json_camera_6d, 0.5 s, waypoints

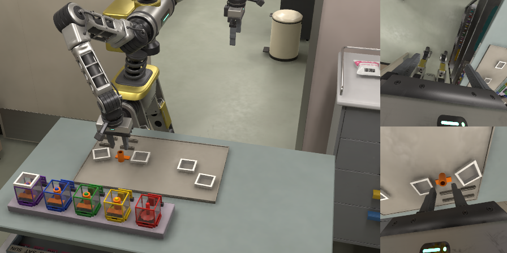R -241 63 1784, 5 67 74, -98 -11 17, 38. L 171 -343 1972, 0 83 56, -24 54 -80, 110. Base. Camera 1123, 0 -83 -56
{"right": {"position": [-0.241, 0.063, 1.784], "rotation": [-0.198, 0.733, -0.651, -0.979, -0.111, 0.173], "gripper": 0.038}, "left": {"position": [0.171, -0.343, 1.972], "rotation": [0.971, 0.131, -0.201, -0.240, 0.543, -0.805], "gripper": 0.110}, "base": [0.000, 0.000, 0.000]}

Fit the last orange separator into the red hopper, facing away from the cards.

{"right": {"position": [-0.241, 0.088, 1.800], "rotation": [-0.198, 0.732, -0.652, -0.979, -0.111, 0.173], "gripper": 0.038}, "left": {"position": [0.171, -0.343, 1.972], "rotation": [0.971, 0.131, -0.201, -0.240, 0.543, -0.805], "gripper": 0.110}, "base": [0.000, 0.000, 0.000]}
